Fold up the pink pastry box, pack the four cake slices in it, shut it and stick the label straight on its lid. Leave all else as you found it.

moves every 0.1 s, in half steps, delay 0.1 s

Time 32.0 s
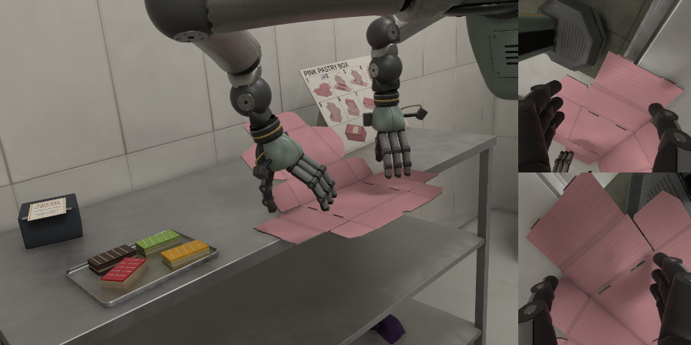C516 R567589543501600500490501400124t500428646i523569647m500569647r477569647e626488570 L511583481540591513415532541110t500568645i523440647m500440647r477441647e479491398

R434498456502592500500m500501500e419494467 L525488457507440440500t500490500i500504500m500504500r500505500
R438502459500588500500m500501500e429506466 L525488459507440440500t500490500i500503500m500503500
R453508473500564502500e448514476 L525488459507442440500t500499500
R471518487500540502500 L527488457507440440500t500490501i500509500m500509500r500508500
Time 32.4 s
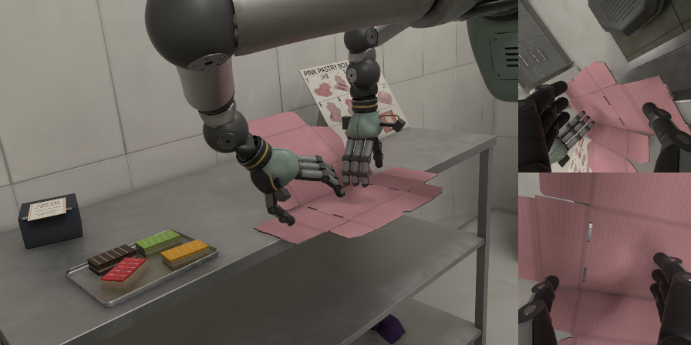C516 R553589534502600501432502427124t500429645i523570647m500570647r477570647e611489564 L516580473564565541427568506095t500558646i523446647m500446647r477446647e487495373

R488522499500518502500 L529490457507440440500t500501499i500501500m500501500r500501500
R496520504 L531490457507440440500t500497499
R497522506500500500500 L531488457506440442500r500497500
R497522508 L527490461506444446500
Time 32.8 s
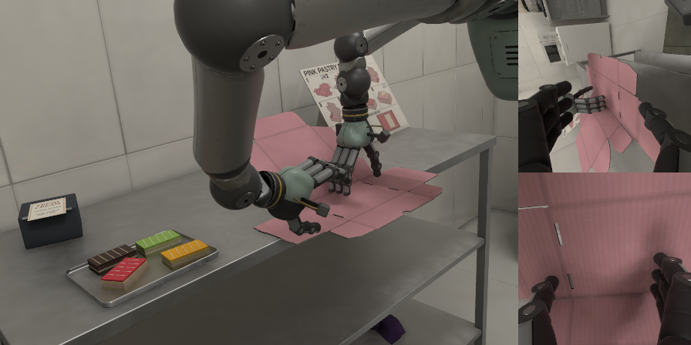C516 R549594534501600501423502436124t500429645i523570647m500570647r477570647e609492562 L522577464560534572466593485090t500556645i523448647m500448647r477448647e498494356

R497522508 L517494474504464466500
R497520506
R500514504r500499500 L504498502
Ri500499500
